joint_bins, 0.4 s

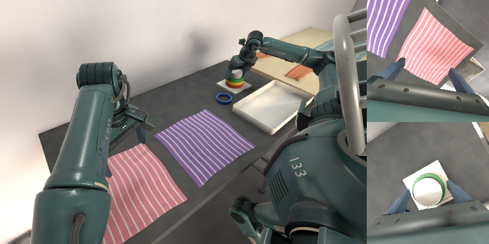R joints 127 86 -115 103 -103 89 52, 432 -518 63, 29 -23 -93, -59 -80 1, 92. L joints 122 36 -103 88 -65 98 -130, 476 181 158, 0 0 -100, 0 100 0, 110. Torso joints 244. Base. Camera 195 358 540, 39 -63 -68, -85 -53 0

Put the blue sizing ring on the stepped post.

132 124 135 125 132 138 126 213 128 128 128 128 128 128 128 255 128 128 128 128
